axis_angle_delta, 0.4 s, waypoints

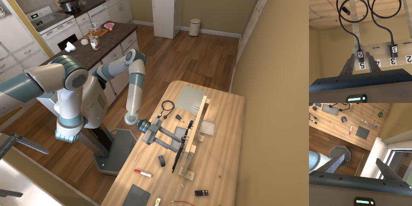R 179 -479 569, 20 -1 -98, -5 -100 0, 128. L 683 -256 399, 89 -28 -35, 30 95 1, 44. Base. Camera 656 -529 1072, -14 61 -78, 99 14 -7

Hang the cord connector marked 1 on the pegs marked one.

right position: -0.1 0.0 0.0; rotation: -0.05 -1.00 -0.01 0.1
left position: -6.8 5.0 -0.3; rotation: 0.15 0.58 0.80 6.4
base: 0.0 0.0 0.0
